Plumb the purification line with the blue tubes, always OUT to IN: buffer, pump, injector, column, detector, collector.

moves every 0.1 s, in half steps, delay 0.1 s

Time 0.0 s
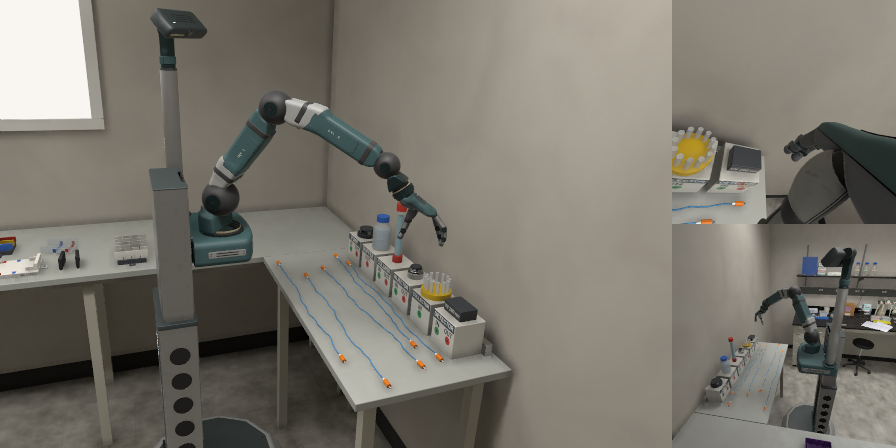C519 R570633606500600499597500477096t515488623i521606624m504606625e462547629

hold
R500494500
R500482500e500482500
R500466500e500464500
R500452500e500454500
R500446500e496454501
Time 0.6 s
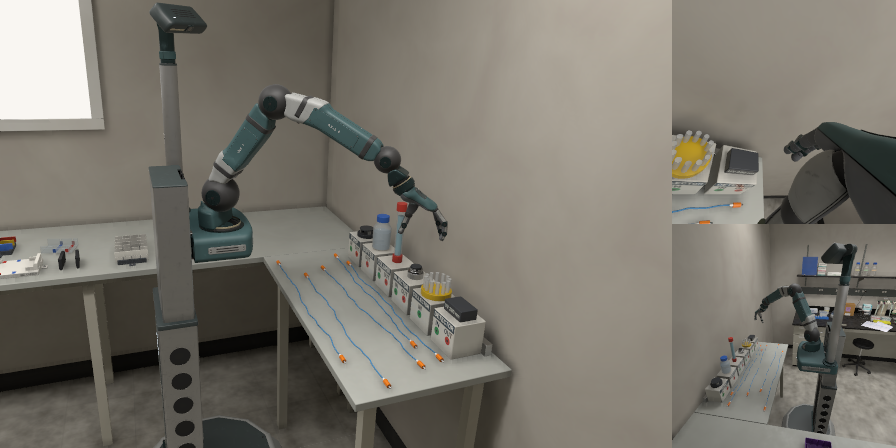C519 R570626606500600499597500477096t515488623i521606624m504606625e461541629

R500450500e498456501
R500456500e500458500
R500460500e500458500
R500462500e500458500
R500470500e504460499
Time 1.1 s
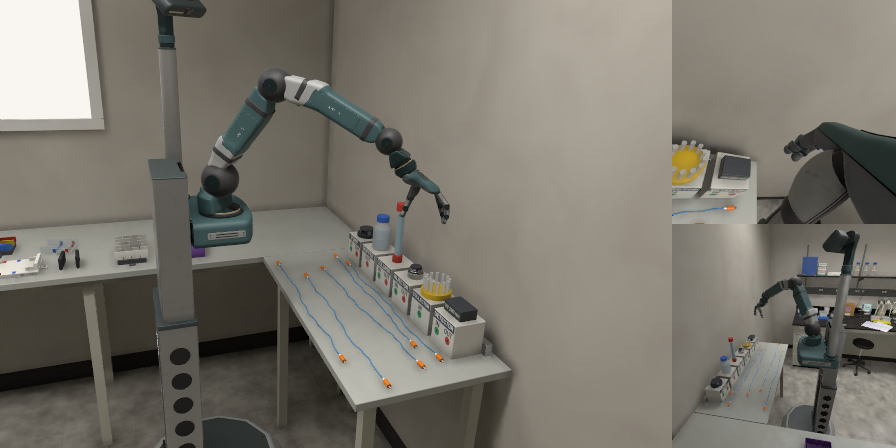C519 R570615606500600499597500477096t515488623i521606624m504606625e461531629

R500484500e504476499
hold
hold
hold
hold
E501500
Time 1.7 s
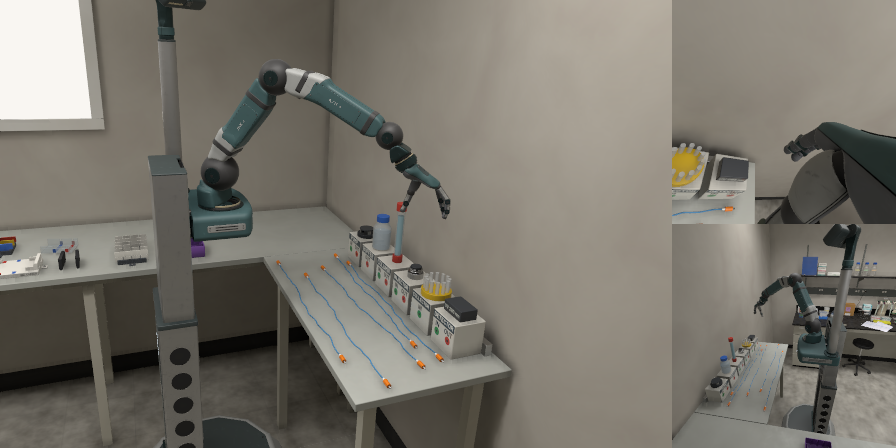C519 R570612606500600499597500477096t515488623i521606624m504606625e462526629

E517505
E546513
E578521
E599527
E599527
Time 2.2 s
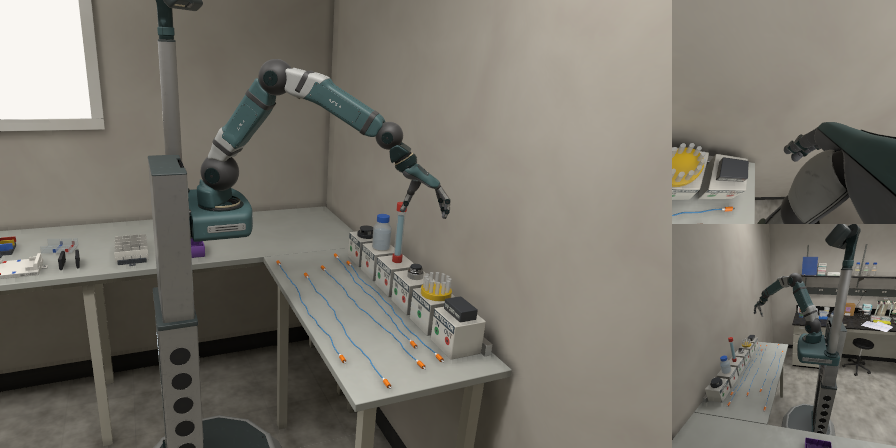C519 R570612606500600499597500477096t515488623i521606624m504606625e462526629

E578521
hold
hold
hold
hold
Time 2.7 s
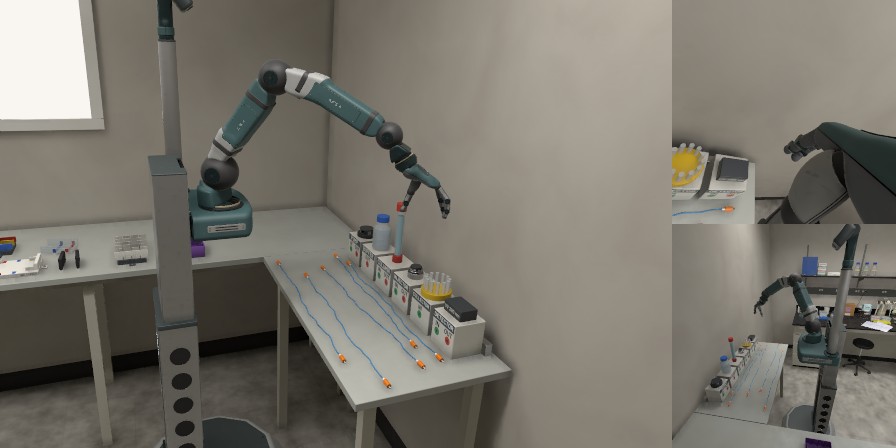C519 R570612606500600499597500477096t515488623i521606624m504606625e462526629

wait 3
Rm500499500
Ri498500500m500488501
Ri496500500m500457488
Ri495500500m501442464
Rm502456455
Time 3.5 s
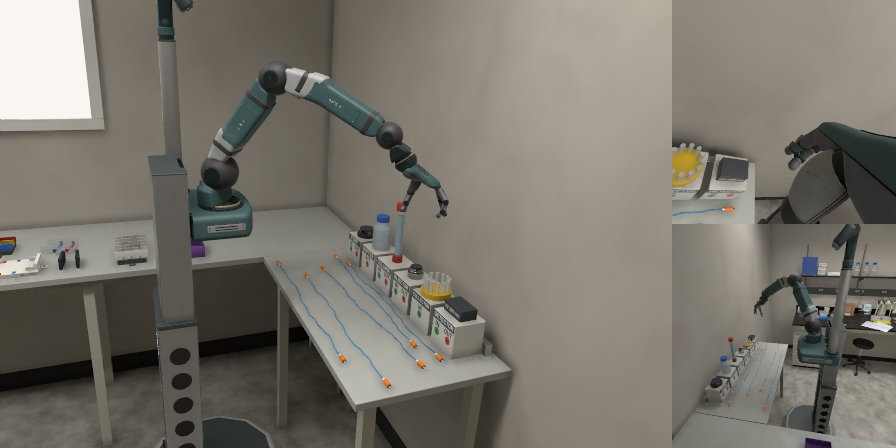C519 R570612606500600499597500477088t515488623i518605624m504576620e462526629

Ri498500500m502480465
Rm501495485
Rm500498493
Rm500500495
R493506510t500510501i499490501
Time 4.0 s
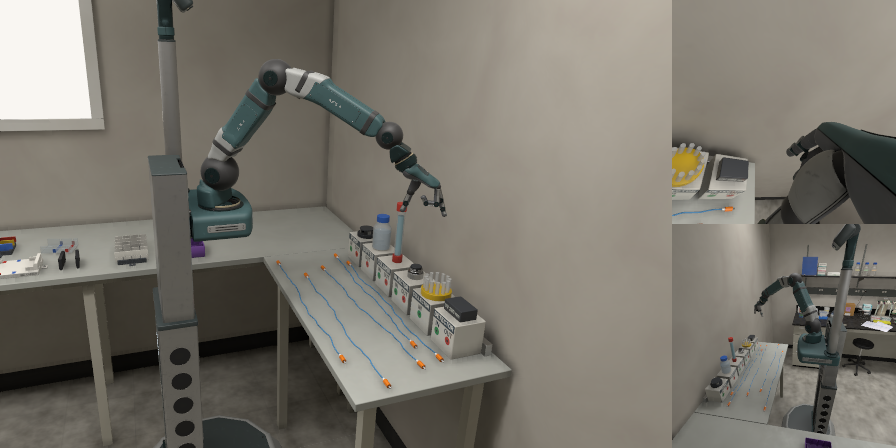C519 R570612606500600499597500477072t515488623i516605624m506543577e462526629

R482520532502500499500t500512501i499489501
R472532554505500497500t500508501i500492501
R463542573507500498500t500505500i500496500
R458548582509498498500t500507501i500492501m500500499
R459550586509498498500t500503500i500498500m500499500
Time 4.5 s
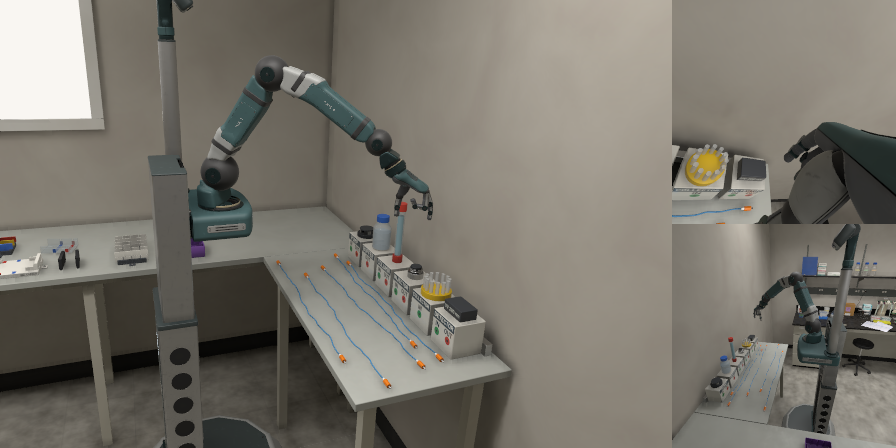C519 R562621621502600504597499478052t515501625i515592625m506544574e458523633

R458552588511498499500
R460550589511496499500
R462550589509496498500
R462550589509494498500
R462552591511494499500
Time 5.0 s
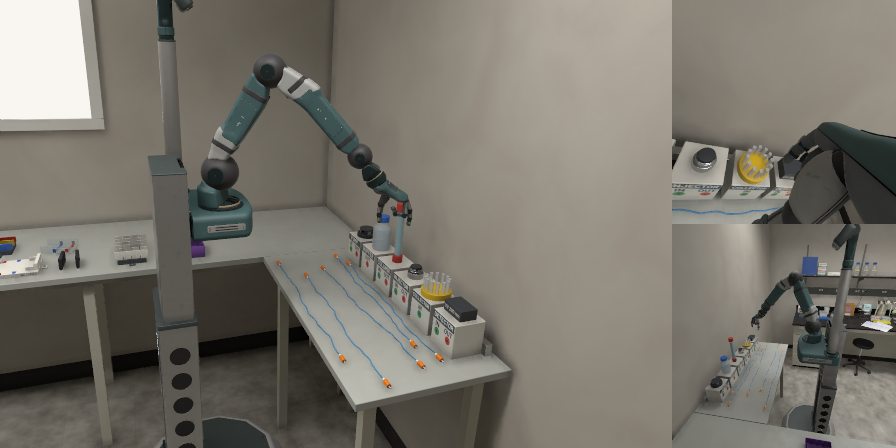C519 R553633641503599512598499481051t515502624i515592625m506543574e456522638

R462552591511494499500
R464550590511494499500
R464550590510492501500
R462552591510492501500
R462550591510492501500
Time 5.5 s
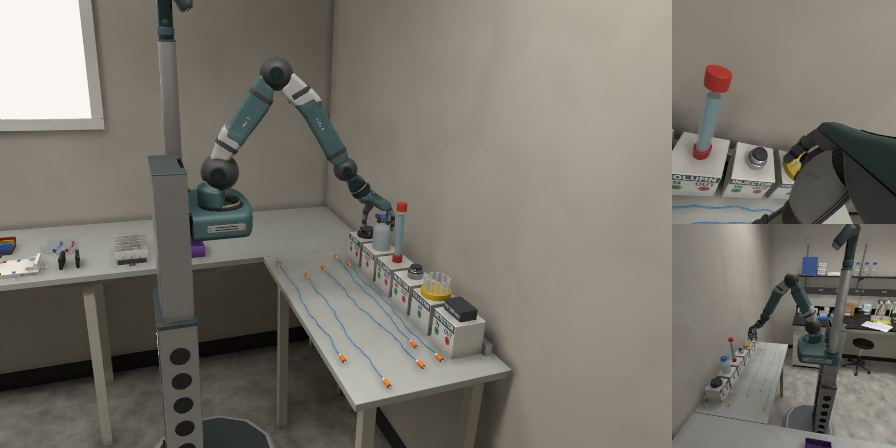C519 R543646664502598521599500487051t515502624i515592625m506543574e460524645

R462550591510492501500
R462550591510492501500
R462550591510492501500
R462552591510490503500
R462552591510490503500
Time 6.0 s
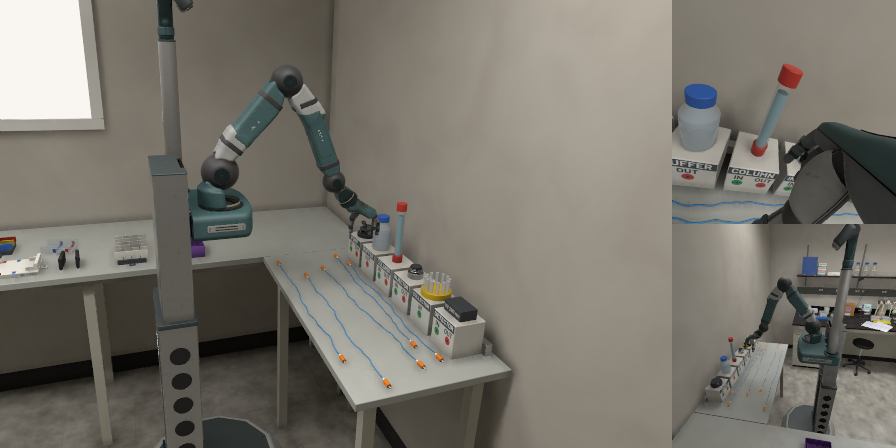C519 R533660688499595530600502495051t515502624i515592625m506543574e467530656

R462550589510492503500
R462550589512492503500
R462550589510492503500
R462550591510490503500
R462550591509492505500
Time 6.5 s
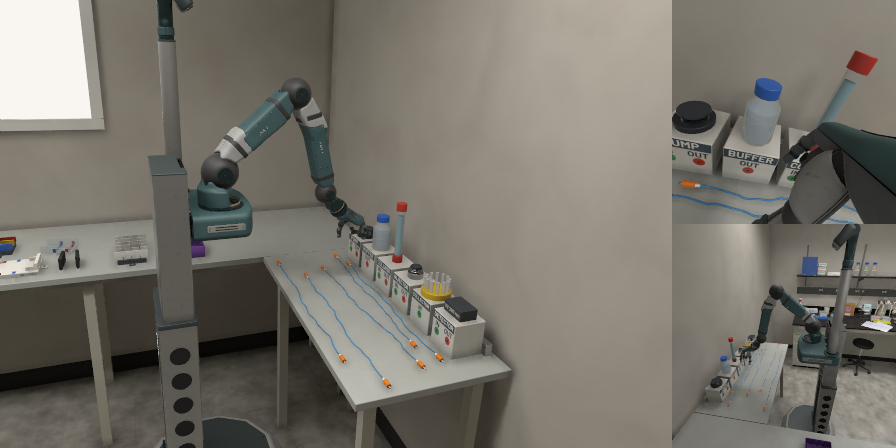C519 R522675714493592539600506505051t515502624i515592625m506543574e473543674

R460550589509492505500
R462550589509492505500
R462550589509492505500
R461550587509494505500
R461550587509494505500
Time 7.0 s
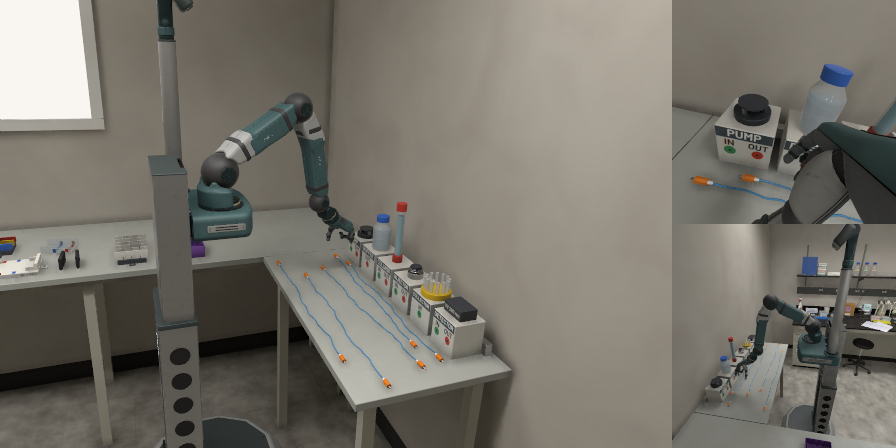C519 R513687735486589544599509512051t515502624i515592625m506543574e473554687

R463550587509494507500
R463552585509494507500
R469556581509496507500
R480556565507498506500
R494554542505502504500
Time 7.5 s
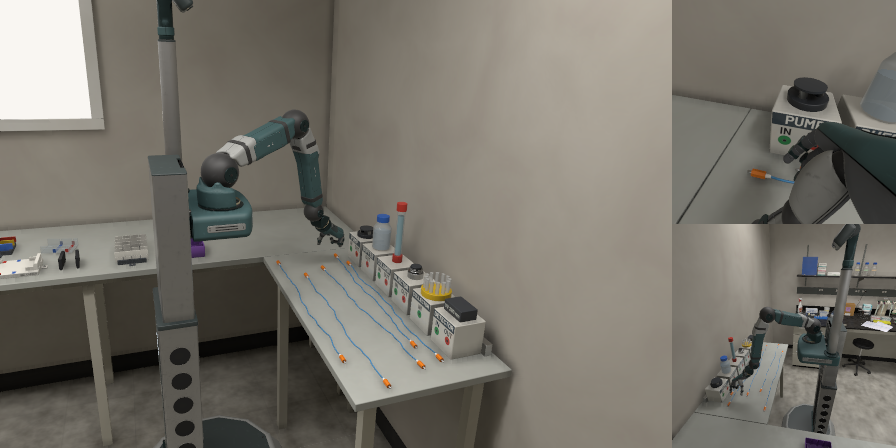C519 R503702757479584550597514517051t515502624i515592625m506543574e470569701

R502542521505504504500
R502520507
R502504501
hold
hold
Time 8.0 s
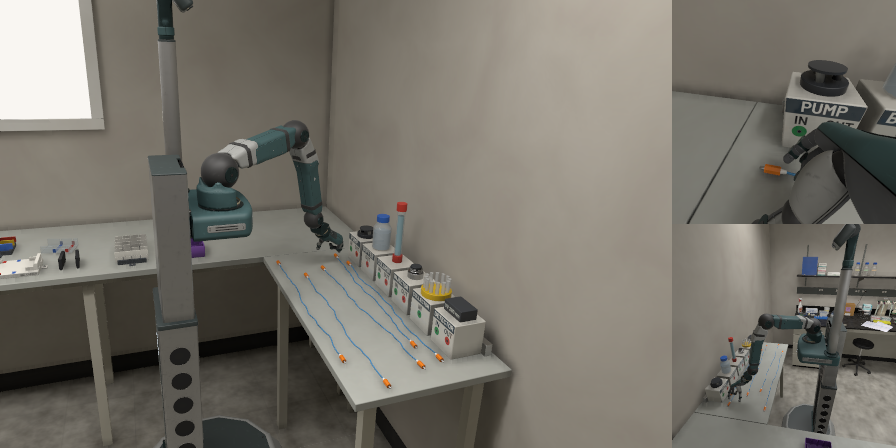C519 R503709762478582552597516516051t515502624i515592625m506543574e470579705

hold
R505514504
R509528507
R509534505
R506530502
R493518496502500501500
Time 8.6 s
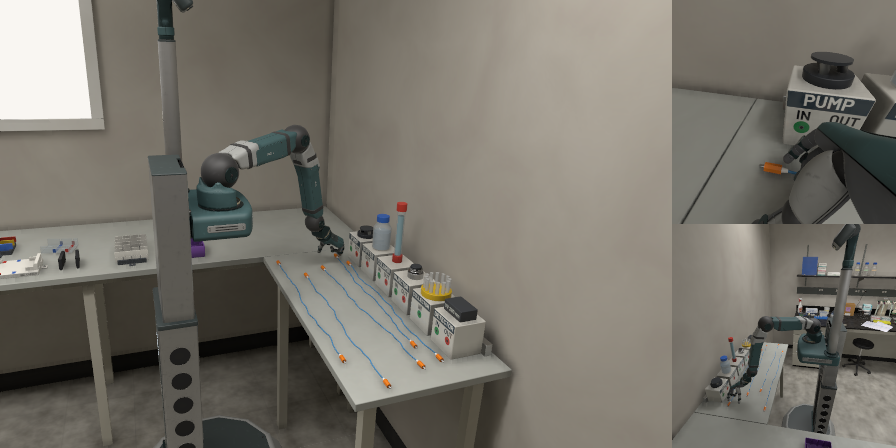C519 R505713763478583552597516516051t515502624i515592625m506543574e470584706

R484506491
R480500490504500499500
R481494493t500502499i500496497
R490472497502502501500t500508494i500488485
R501450502t501511486i501487483
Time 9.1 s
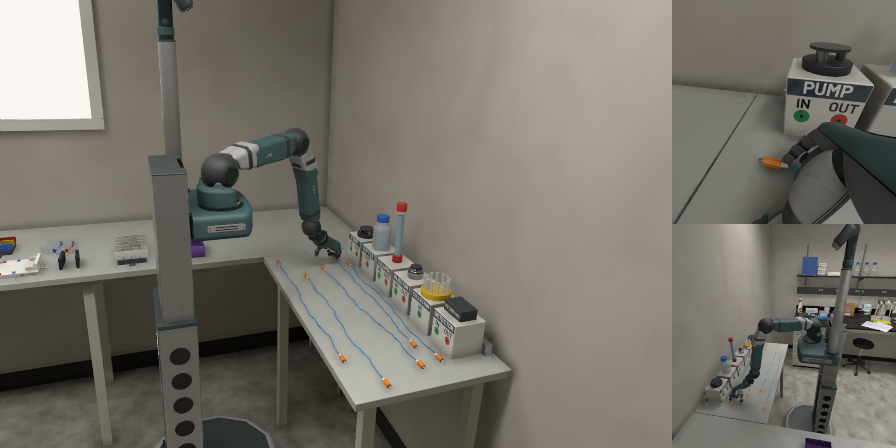C519 R501715761478581554598515516050t515502624i515591625m506543574e470585706

R504460501t500511484i501490487
Rt501510488i502491495
Rt501511494i501491499
Rt501509497i501494499
Rt500503499i500496500
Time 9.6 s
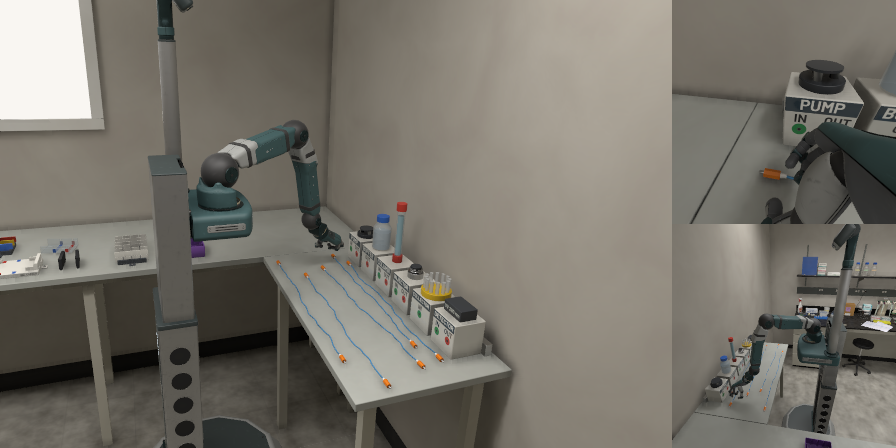C519 R502708761478581554598515515023t517519607i517572608m506543574e469579705

R500498500
Rt500499500i500499500
Rt500501500
R506506500503500497500t500503499i501496498m500500499
R518516497508498488500t500501500i500499500m500501500
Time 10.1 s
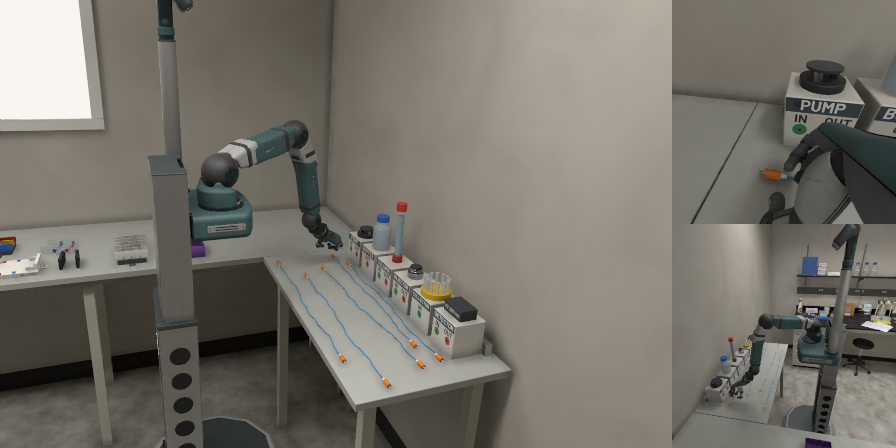C519 R502708762479581555598515516017t517524606i517568608m506543574e469579705

R526522495511498482500t501505499i501495499m500501498
R528524496514500481500t500501501i499502501m500500501
R522520496511500484500m500500501
R511510497
Rt500499500i500501500
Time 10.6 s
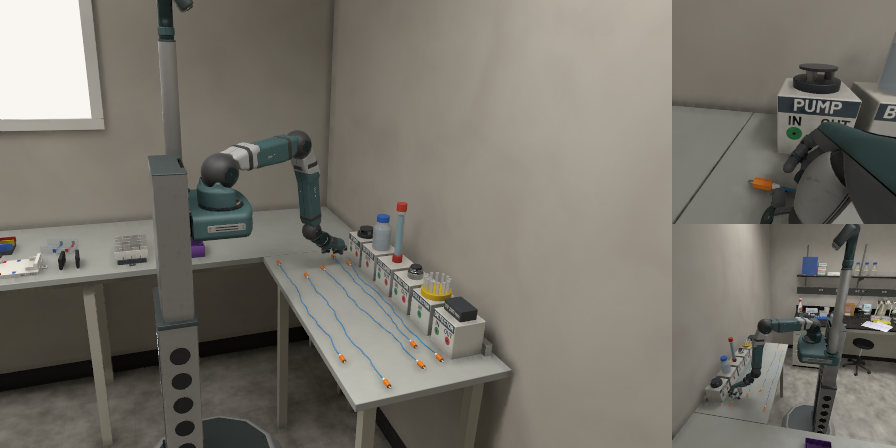C519 R508713761489578562598500518014t517526607i517567608m506543574e472589705

hold
hold
R502510515504500501500
R504520530506500502500
R503530534506500502500
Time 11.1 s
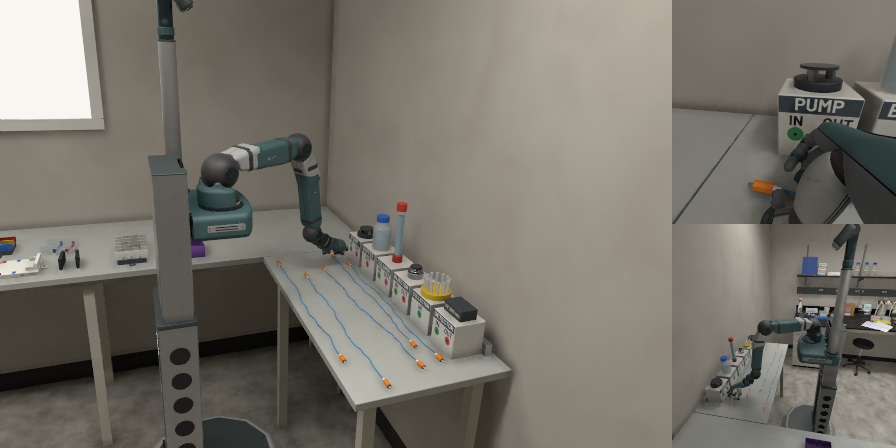C519 R508715764489577563598500517015t517526606i517568608m506544574e472592706

R502534530506500500500
R501534517506502500500
R500530506
R500518500502502501500
hold
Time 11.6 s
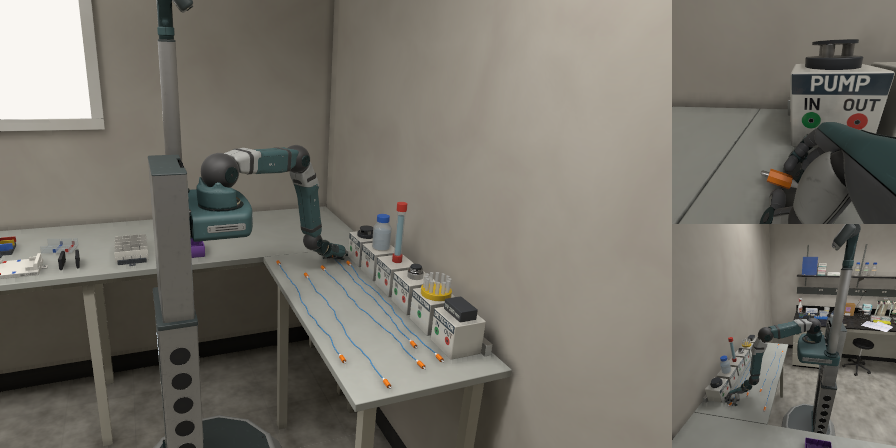C519 R509722769489574567599500517015t518526606i517568608m506544573e471601707

R500508500500500500500
hold
Rt500505500i500496500
hold
Ri500496500
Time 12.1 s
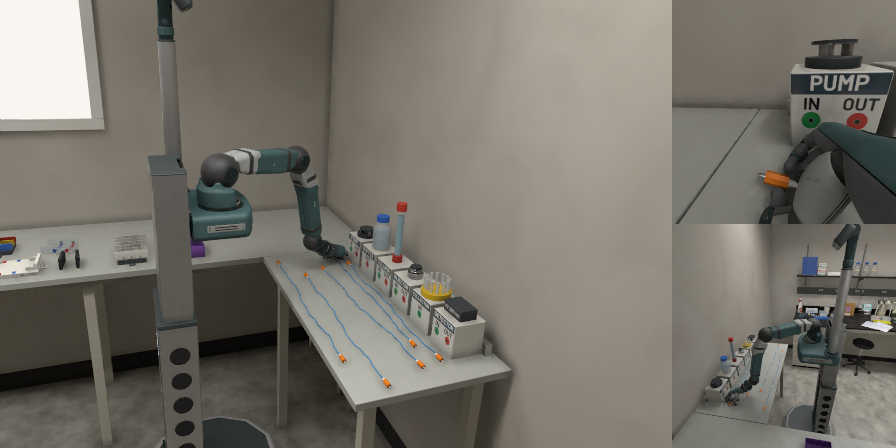C519 R509722769489574567599499517012t518528606i518566607m506544574e471602707

Ri500496501
Rt499502500i500496501
Rt499501500i500496500
Rt499497500i500495500
hold
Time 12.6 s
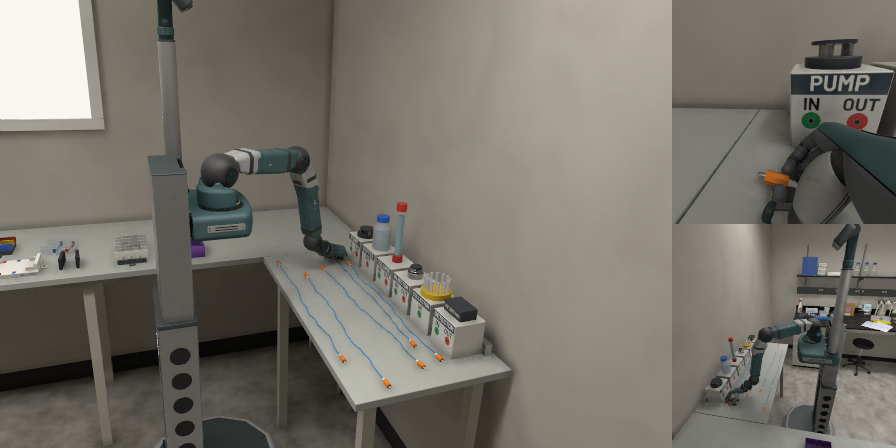C519 R509722769489574567599499517006t518531606i518560607m506543574e471602707

Ri500496500
Ri500496501
Ri500496501
Rt500503500i501497499
Rt501515495i503489493m500500498
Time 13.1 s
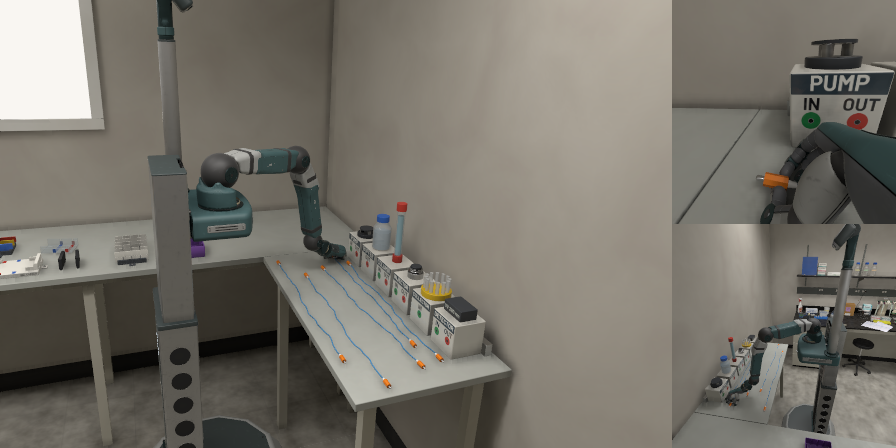C519 R509722769489573567599499517006t518528606i519555608m506543574e471602707

Rt502524488i504481485m500500497
Rt502526485i505478483m500500497
R499500498t502525484m500500497
R499494498t502525484i505477483m500500497
R500482500t502523485i505478484m500500497
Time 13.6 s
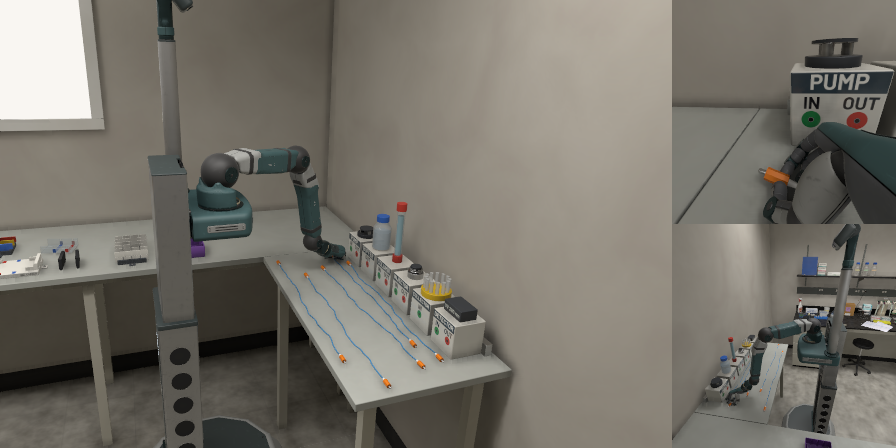C519 R509722769489574567599500517001t519534606i519555607m506544570e471601707

R500472500t501520488i504480487m500500497
R498464493t501516491i504483490m500500497
R494458486t500512493i503486493m500500497
R492462485t500511494i503487493m500500497
R493470488t500511493i503487492m500500497
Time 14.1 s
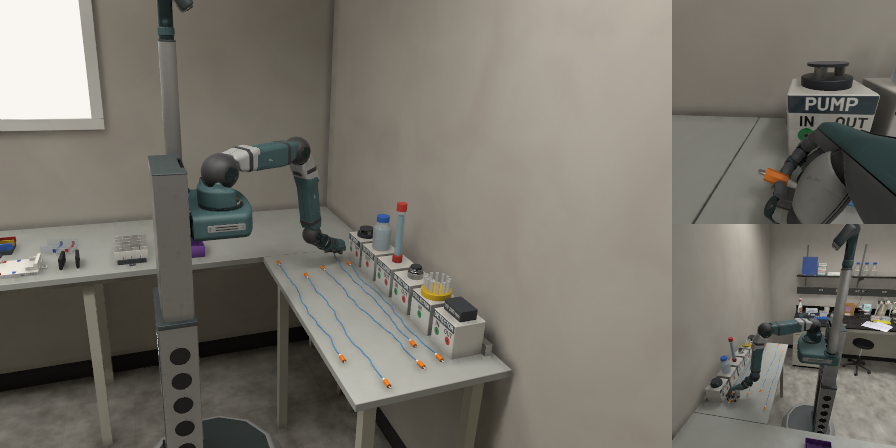C519 R508713766489574567599500516001t519534607i518556608m506544565e471591706

R496484493
Rm500501499
R500500500
hold
R500498500501502502500
R497484495502506509500
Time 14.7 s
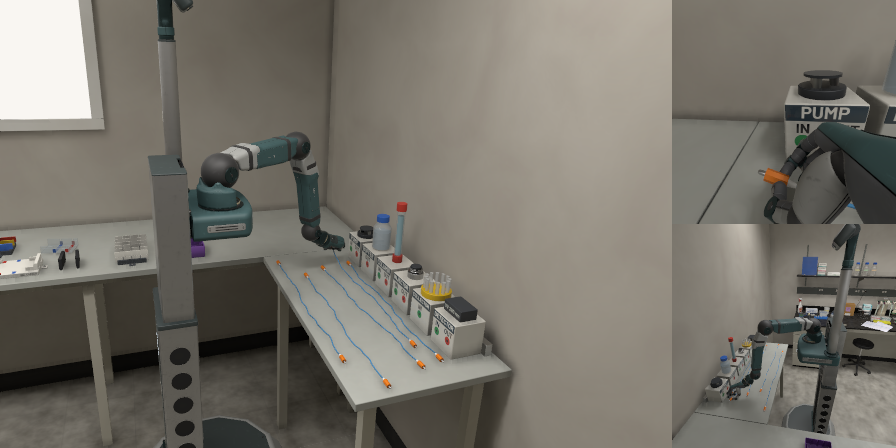C519 R507711766489574567599500516002t519534607i518556608m506544563e471589706

R494468490501510517500
R497458480504516524500
R500456471505522526500
R507462462504526528500
R512468458503526528500
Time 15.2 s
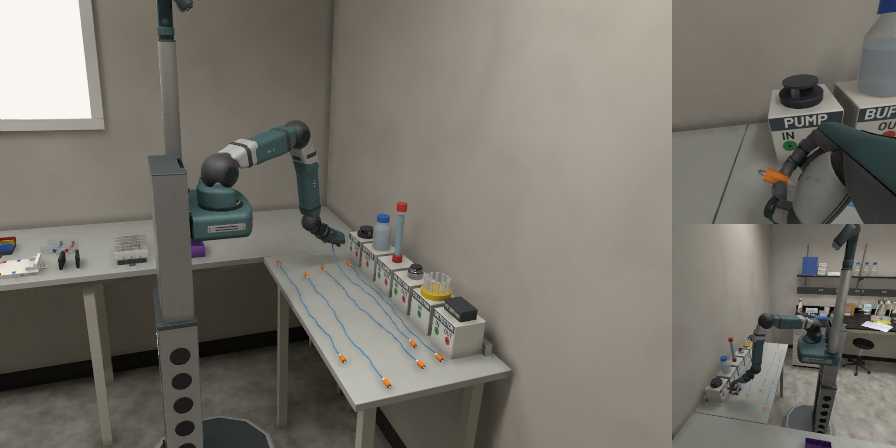C519 R507701761486569571598518502002t519534607i518556608m506545563e471579704

R515472454503528526500
R516476452504528524500t500511494
R516482452504528524500
R516486452502530523500
R516490451502530523500
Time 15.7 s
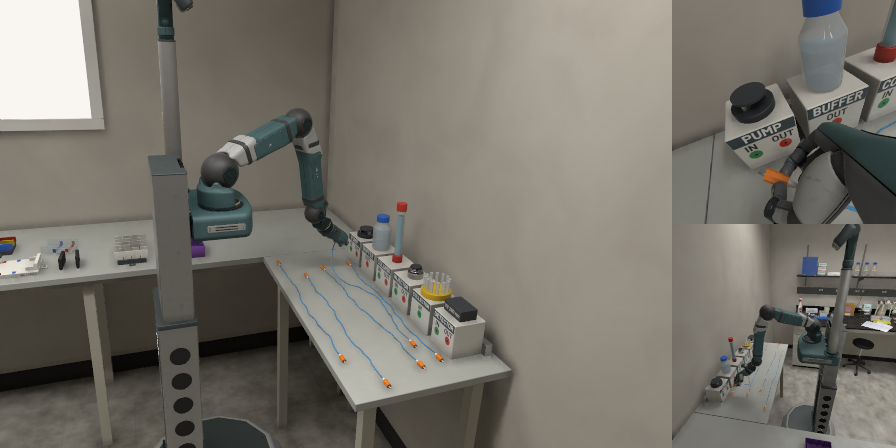C519 R511695747491564577587542475002t519533607i519556608m506545563e473566696

R519496449502530521500
R518506451503530520500
R516512451502532521500
R516518452502532521500
R515524454503532520500
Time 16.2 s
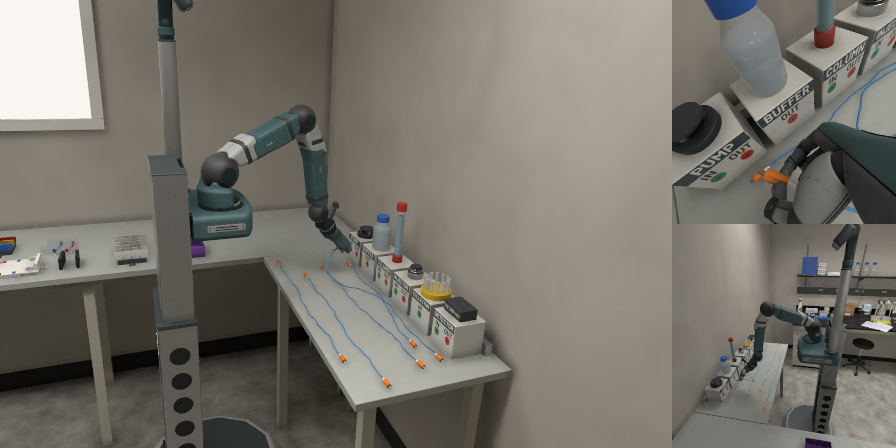C519 R516696735501561579567559454002t519533607i519556608m506545563e477564691

R514530456503532520500
R516532459503532520500
R519534464503532520500
R526534468501532519500
R532532476501532519500
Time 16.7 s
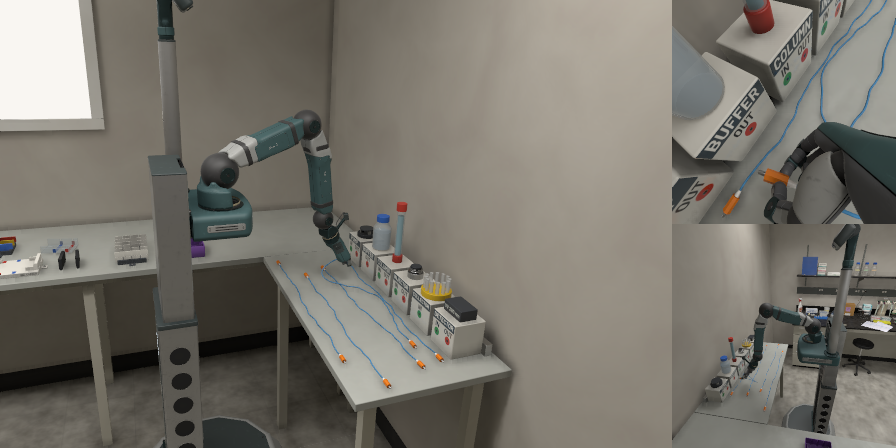C519 R521705725514560579539569440002t519533607i519556608m506545563e482569688

R539528488501530517500
R544526500501522513500t500512493i503485490
R545522509500512506500
R531512507t501512493m500501500
Rt500511494i502487492
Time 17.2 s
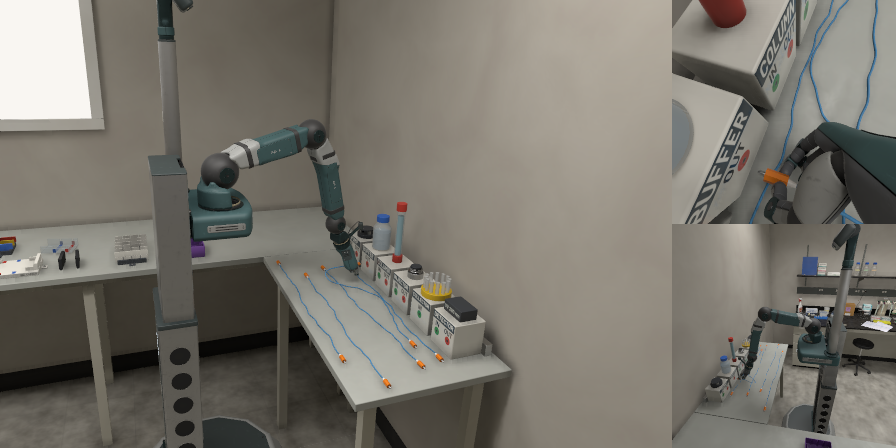C519 R531711725522562576521573435002t519533607i519556608m506545563e485576687

R502498499
hold
Rt501511494
R508502500499502504500
R515504500496504505500
